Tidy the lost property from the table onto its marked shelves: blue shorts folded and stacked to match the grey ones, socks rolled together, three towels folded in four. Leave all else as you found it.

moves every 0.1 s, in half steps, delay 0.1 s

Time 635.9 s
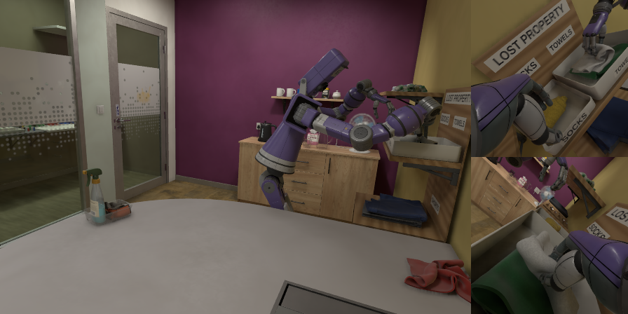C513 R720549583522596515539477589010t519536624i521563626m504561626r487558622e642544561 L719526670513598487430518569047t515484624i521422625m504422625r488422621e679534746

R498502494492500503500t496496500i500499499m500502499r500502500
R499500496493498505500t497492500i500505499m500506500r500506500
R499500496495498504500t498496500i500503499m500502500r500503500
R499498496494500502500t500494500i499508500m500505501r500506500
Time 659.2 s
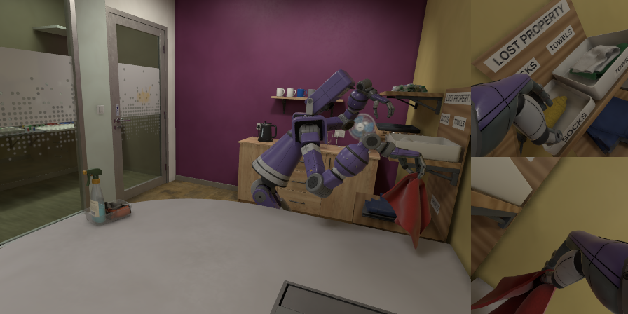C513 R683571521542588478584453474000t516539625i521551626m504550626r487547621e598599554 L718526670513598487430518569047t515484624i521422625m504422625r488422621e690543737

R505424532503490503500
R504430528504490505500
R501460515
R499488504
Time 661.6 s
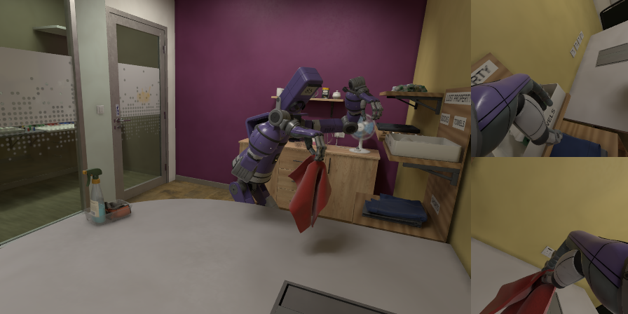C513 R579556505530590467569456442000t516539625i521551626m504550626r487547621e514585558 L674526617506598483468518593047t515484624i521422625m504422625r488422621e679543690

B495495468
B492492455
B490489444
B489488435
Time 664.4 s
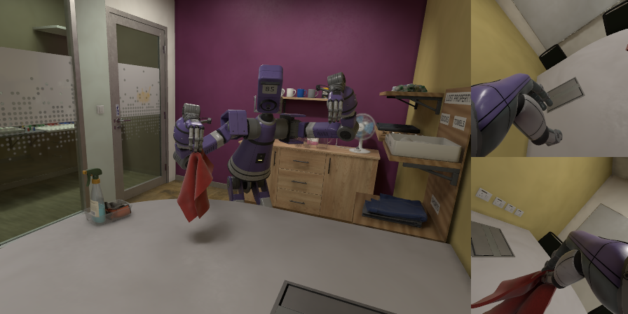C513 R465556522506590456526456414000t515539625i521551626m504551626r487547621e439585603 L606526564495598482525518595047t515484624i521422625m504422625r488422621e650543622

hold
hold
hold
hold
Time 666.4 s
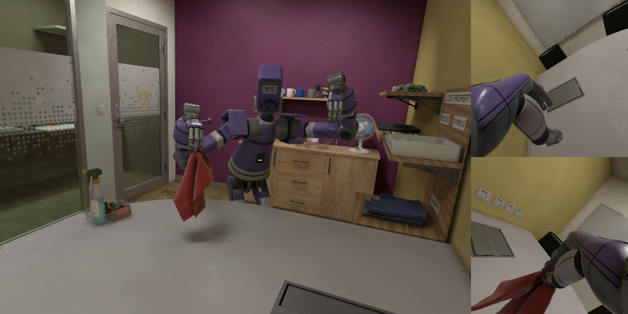C513 R465556522506590456526456414000t515539625i521551626m504551626r487547621e439585603 L606526564495598482525518595047t515484624i521422625m504422625r488422621e650543622

hold
hold
hold
hold
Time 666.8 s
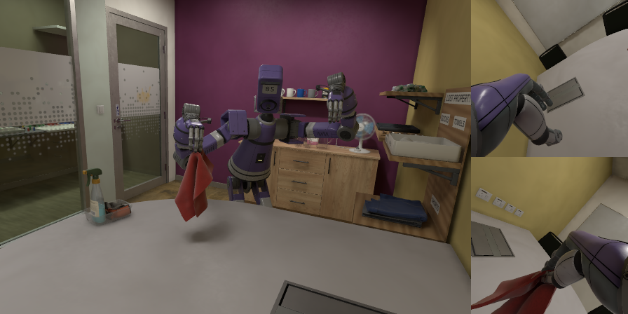C513 R465556522506590456526456414000t515539625i521551626m504551626r487547621e439585603 L606526564495598482525518595047t515484624i521422625m504422625r488422621e650543622

hold
hold
hold
hold
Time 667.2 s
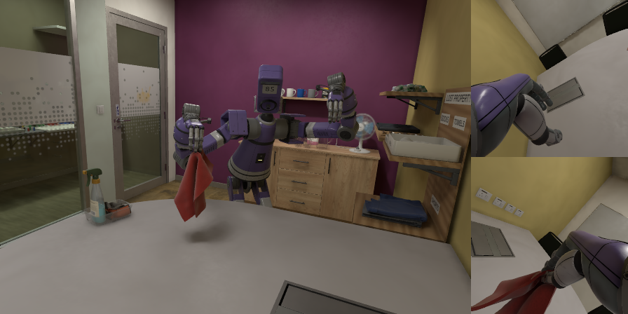C513 R465556522506590456526456414000t515539625i521551626m504551626r487547621e439585603 L606526564495598482525518595047t515484624i521422625m504422625r488422621e650543622

R506500500 L502502499498500501500
R535496496499500498500 L506512500493496509500m500501500e518518521
R567492491499500496500 L513522500485490518500t500499500m501500500r500501500e535530545
R583492488501500496500 L517526500480488522500i500501500m500501500e538542552
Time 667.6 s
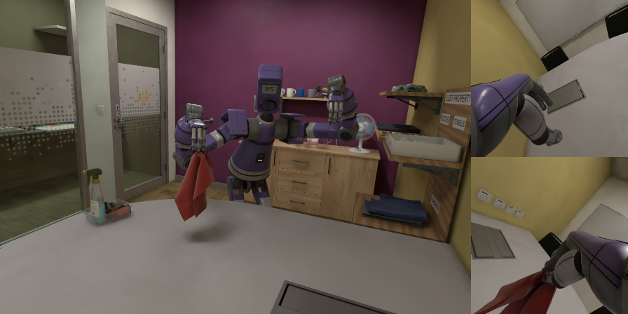C513 R470556522507589456525456414000t515539625i521551626m504551626r487547621e439584602 L607528564492597478522523595047t515484624i521422625m504422625r488422621e651545624

R585492489501500496500 L517528500480490522500i500500501m500500501e529554545
R585492489 L515528499480490522500t500495500i500502500m500501500e524560544
R585490487498500494500 L514530497478490523500t500499500i500501500m500501500
R583490488 L515528499480488522500
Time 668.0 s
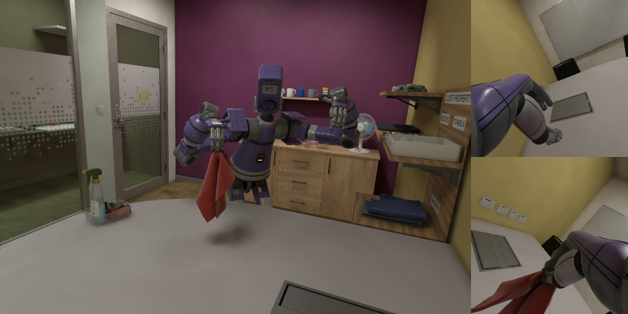C513 R489554519509589456524455414000t515539625i521551626m504551626r487547621e441579595 L609533563479590463509539591043t515481624i521423625m504423626r488422621e658555634

R585492489498500494500 L515528499480488522500r500501500
R585494489500500494500 L513528500480490522500
R585492487500500494500 L515530499480490522500
R583490488 L515530499480490522500i500501500m500501500
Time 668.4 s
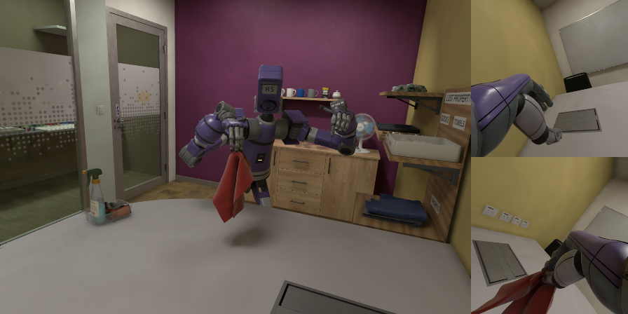C513 R507553516513589456522454414000t515539625i521551626m504551626r487547621e450577585 L612539562468579448494553585044t515482624i521424625m504423625r488423622e661567645

R581492490499500496500 L512530498480490522500i501500500r500501500
R585494495498502494500 L512530498482488521500t500499500i500501500
R589496500 L512530498480488522500
R591496504499502496500 L515530499480490522500t500495500i500503500m500501500
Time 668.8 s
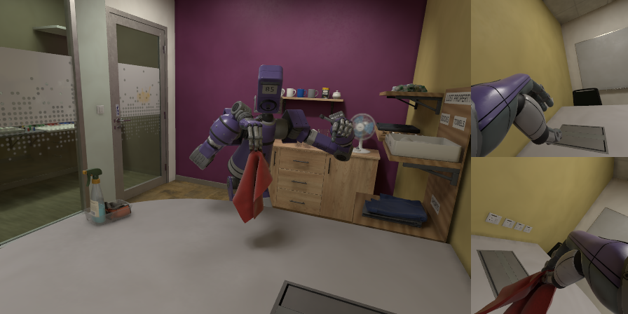C513 R525551514515588455520453414000t515539625i521551626m504551626r487547621e464576575 L615545561462565435478562575043t515482624i521424625m504424625r488424622e661579655

R591498504499504496500 L513530500480490522500t500499500i500499500
R591498504499504496500 L512530498480490522500i500501500
R588496503499502496500 L511530496480490522500r500501500
R591496504499502496500 L511532496480488522500i500501500
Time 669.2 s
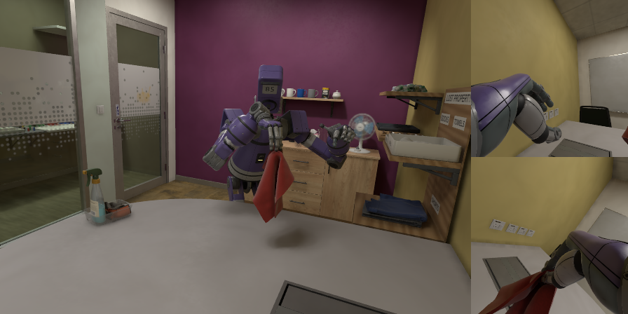C513 R545550515516587454517452414000t515539625i521551626m504551626r487547621e480575569 L617550560457548423462568563040t515480624i521425625m504425625r488424622e655592663

R589496505499502496500 L512530498480488522500t500499500
R591496504499502496500 L512530498480488522500t500499500m500501500
R591496504498502494500 L512532498480488522500r500501500
R591498504498504494500 L511532496480488522500i500501500
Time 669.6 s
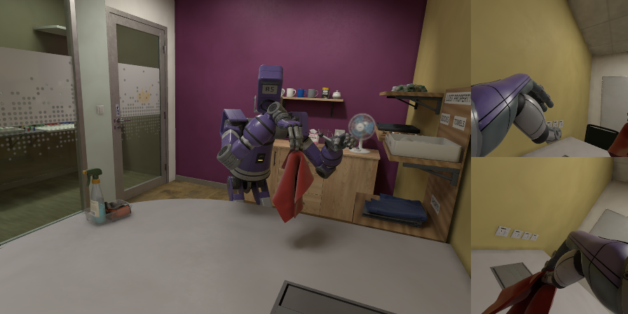C513 R564549515517587454514451414000t515539625i521551626m504551626r487547621e497573566 L620556560458529414446568549039t515480624i521426625m504426625r488425622e642609666

R591498504 L511532496480488522500i500501500
R591496504499502496500e558468501 L511530496480490522500
R582496503499502496500e547460500 L509530497480490522500
R549498502e528474501 L509530497480488522500m500501500
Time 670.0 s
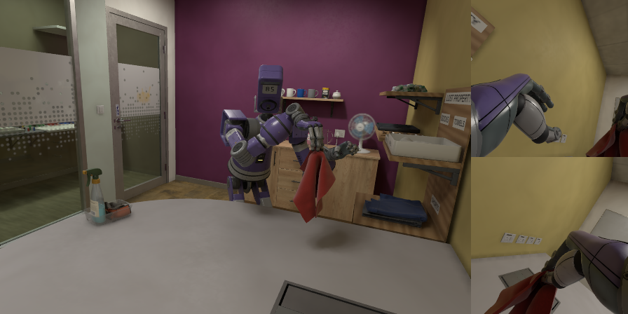C513 R584549516519586452511450414000t515539625i521551626m504551626r487547621e512569566 L623562559462509408432565535038t515480624i521427625m504426625r488426622e623621668

R518500502499500498500 L509530497481488519500
R500500500 L506518498488494513500
hold
hold
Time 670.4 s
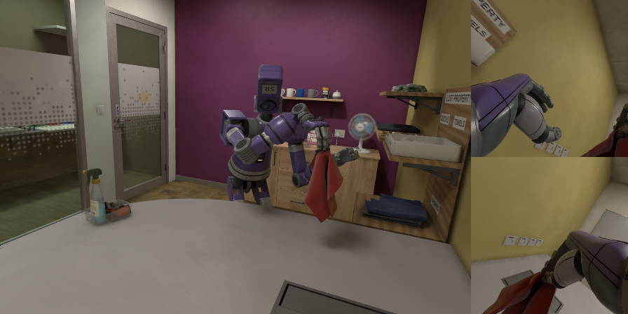C513 R588549516519586452510450414000t515539625i521551626m504551626r487547621e516565566 L624566558467495406423559523038t515480624i521427625m504427625r488426622e607627668

hold
hold
hold
hold
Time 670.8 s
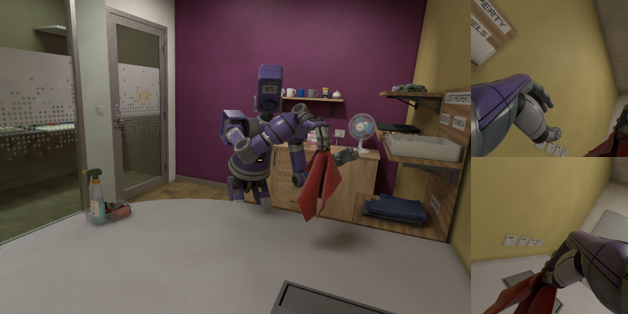C513 R588549516519586452510450414000t515539625i521551626m504551626r487547621e515565566 L624566558467495406423559524038t515480624i521427625m504427625r488426622e607627668

B500499495
B499498484
B498497469
B497495455
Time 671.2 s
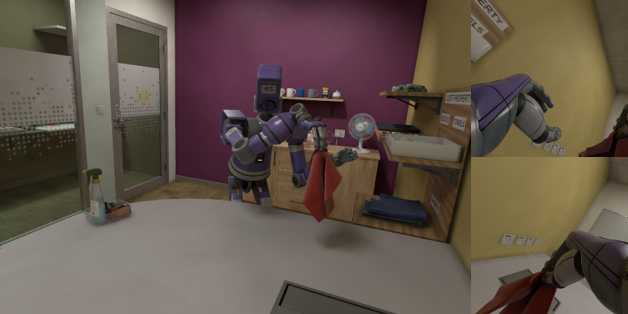C513 R583549514518586451508450414000t515539625i521551626m504551626r487547621e513565566 L620566556465495407423559526038t515480624i521427625m504427625r488426622e607627667

B496493443
B495492435
B495491428
B495491427
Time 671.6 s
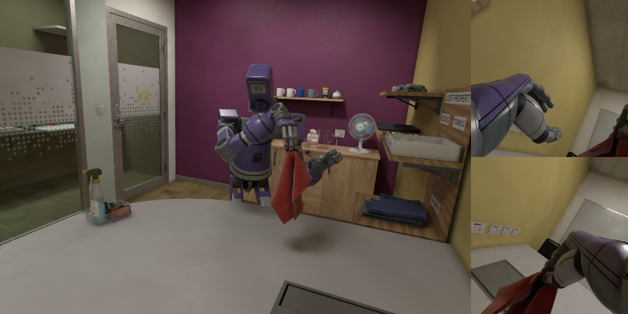C513 R551549510509586449492450414000t515539625i521551626m504551626r487547621e493565573 L595566544449495414429559539038t515480624i521427625m504427625r488426622e602627657

B495492428
B495492431
B496493440
B497494450
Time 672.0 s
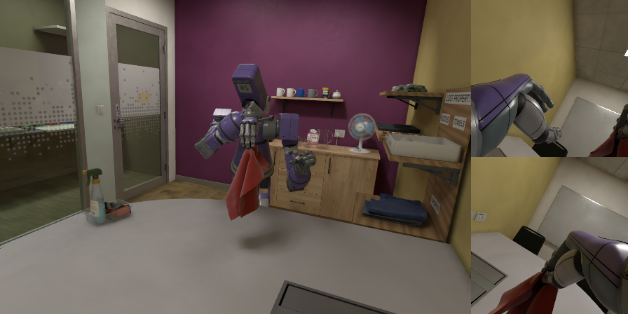C513 R512549512498586448474450418000t514540625i521551626m504551626r487547621e469565586 L563566536432495427439559553038t515480624i521427625m504427625r488426622e592627645

B498496463
B499497477
B499499491
hold
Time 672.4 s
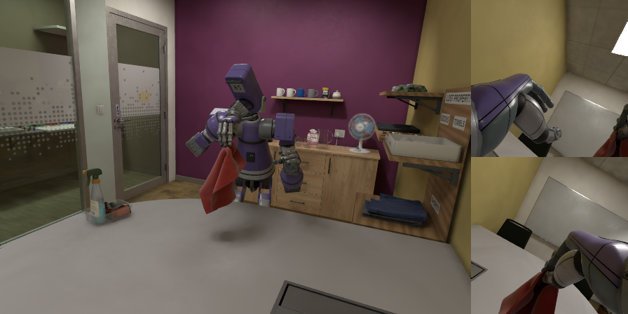C513 R495549516493586449466450420000t514540625i521551626m504551627r487547621e457565595 L547566535425495434444559559038t515480624i521427625m504427625r488426622e586627639

hold
hold
hold
hold
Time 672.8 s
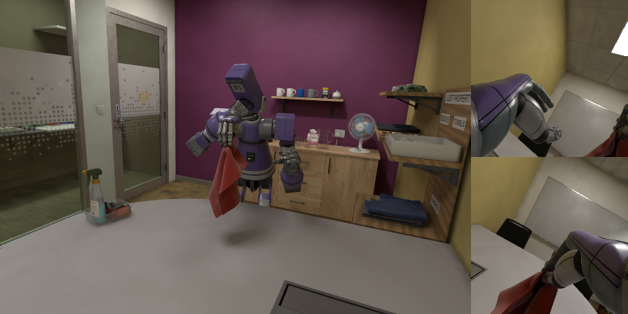C513 R495549516493586449467450420000t514540625i521551626m504551627r487547621e457565595 L548566535425495434444559559038t515480624i521427625m504427625r488426622e587627639

hold
hold
hold
hold
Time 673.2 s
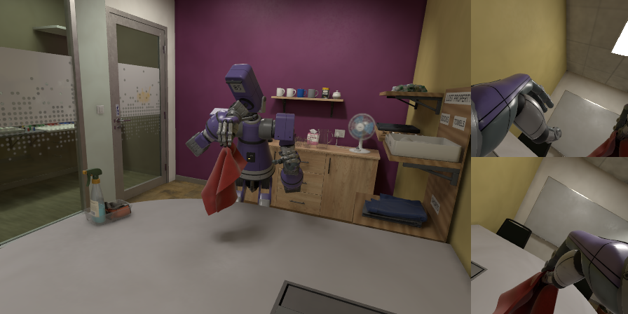C513 R495549516493586449467450420000t514540625i521551626m504551627r487547621e457565595 L547566535425495434444559559038t515480624i521427625m504427625r488426622e587627639

hold
Le512498498
Le528494496
Le538490495
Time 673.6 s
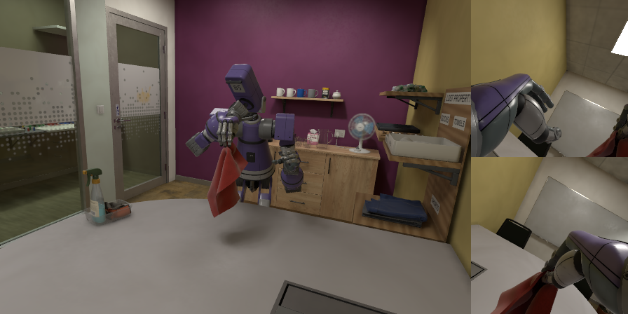C513 R495549516493586449467450420000t514540625i521551626m504551627r487547621e457565595 L547566535425495434444559559038t515480624i521427625m504427625r488426622e587627639

Le540488494
Le538488493
Le540488492
Le541486490
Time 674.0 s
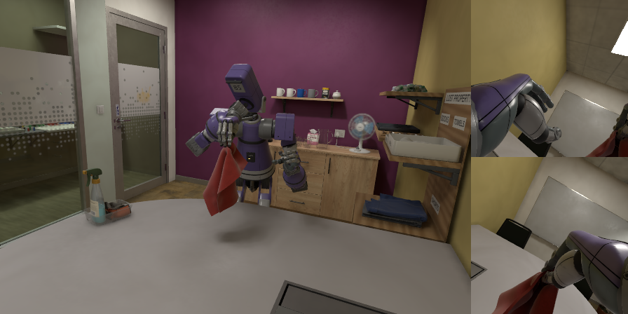C513 R495549516493586449467450420000t514540625i521551626m504551627r487547621e457565595 L547566535425495434444559558038t515480624i521427625m504427625r488426622e595624637

Le543482489
L500500500e547478488
Le550472485
Le557466480
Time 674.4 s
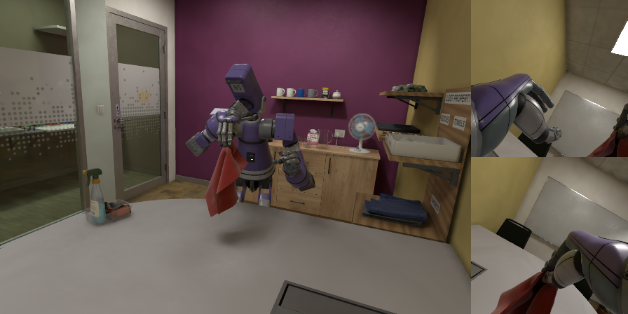C513 R495549516493586449467450420000t514540625i521551626m504551627r487547621e457565595 L547566535425495434444559558038t515480624i521427625m504427625r488426622e604621635

L487500500503498501500e540470475
L457502498507494508500e487498469
L431502497509488514500e435524466
L421504498511486513500
